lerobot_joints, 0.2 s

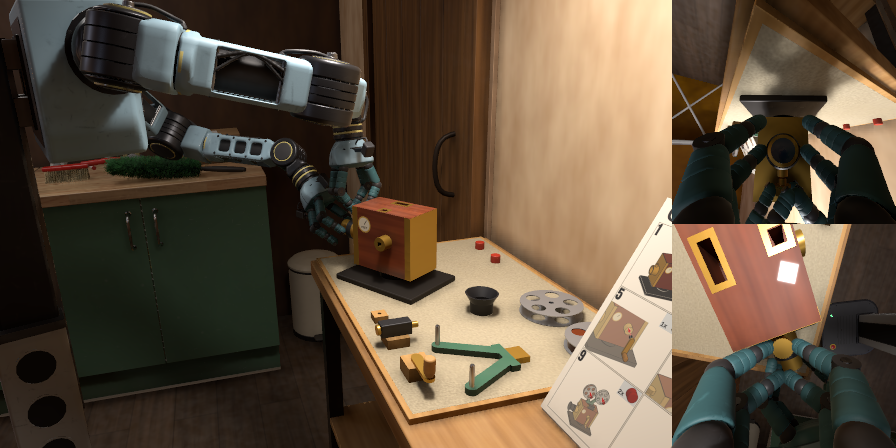R joints 74 24 -86 82 72 -94 -116, 504 -116 144, -2 -17 -99, -99 10 1, 15, tips 17 -17 131, 19 14 131, -19 5 128, -19 -5 128. L joints 41 20 -66 81 73 -41 -128, 494 -88 85, 17 -75 -64, 97 23 0, 36, tips 19 26 131, 19 -26 131, -19 -26 131, -19 27 131. Torso joints 826. Base. Camera -81 -1028 456, 48 82 -31, 85 -52 -5
{"right_j1.pos": 74.2, "right_j2.pos": 23.9, "right_j3.pos": -86.3, "right_j4.pos": 82.1, "right_j5.pos": 71.9, "right_j6.pos": -94.2, "right_j7.pos": -115.9, "right_grip.pos": 13, "right_thumb_x.pos": 17.5, "right_thumb_y.pos": -16.6, "right_thumb_z.pos": 130.9, "right_index_x.pos": 18.6, "right_index_y.pos": 14.5, "right_index_z.pos": 131.3, "right_middle_x.pos": -18.6, "right_middle_y.pos": 5.3, "right_middle_z.pos": 128.1, "right_ring_x.pos": -18.6, "right_ring_y.pos": -5.3, "right_ring_z.pos": 128.1, "left_j1.pos": 41.1, "left_j2.pos": 20.0, "left_j3.pos": -65.9, "left_j4.pos": 81.2, "left_j5.pos": 72.9, "left_j6.pos": -41.4, "left_j7.pos": -127.5, "left_grip.pos": 32, "left_thumb_x.pos": 18.6, "left_thumb_y.pos": 26.2, "left_thumb_z.pos": 131.1, "left_index_x.pos": 18.6, "left_index_y.pos": -25.7, "left_index_z.pos": 131.1, "left_middle_x.pos": -18.6, "left_middle_y.pos": -26.4, "left_middle_z.pos": 130.8, "left_ring_x.pos": -18.6, "left_ring_y.pos": 26.6, "left_ring_z.pos": 131.4, "t1.pos": 825.9, "forward.pos": 0.0, "left.pos": 0.0, "turn_left.pos": 0.0}

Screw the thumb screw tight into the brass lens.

{"right_j1.pos": 76.0, "right_j2.pos": 27.8, "right_j3.pos": -89.9, "right_j4.pos": 90.3, "right_j5.pos": 70.5, "right_j6.pos": -90.3, "right_j7.pos": -134.6, "right_grip.pos": 1, "right_thumb_x.pos": 18.5, "right_thumb_y.pos": -5.5, "right_thumb_z.pos": 127.4, "right_index_x.pos": 17.6, "right_index_y.pos": 3.0, "right_index_z.pos": 126.3, "right_middle_x.pos": -18.6, "right_middle_y.pos": 1.3, "right_middle_z.pos": 126.1, "right_ring_x.pos": -18.6, "right_ring_y.pos": -1.3, "right_ring_z.pos": 126.1, "left_j1.pos": 41.0, "left_j2.pos": 20.0, "left_j3.pos": -66.0, "left_j4.pos": 81.2, "left_j5.pos": 72.7, "left_j6.pos": -41.3, "left_j7.pos": -127.4, "left_grip.pos": 32, "left_thumb_x.pos": 18.6, "left_thumb_y.pos": 26.2, "left_thumb_z.pos": 131.3, "left_index_x.pos": 18.6, "left_index_y.pos": -26.1, "left_index_z.pos": 131.2, "left_middle_x.pos": -18.6, "left_middle_y.pos": -24.4, "left_middle_z.pos": 131.8, "left_ring_x.pos": -18.6, "left_ring_y.pos": 27.0, "left_ring_z.pos": 131.2, "t1.pos": 826.6, "forward.pos": 0.0, "left.pos": -0.2, "turn_left.pos": 0.0}
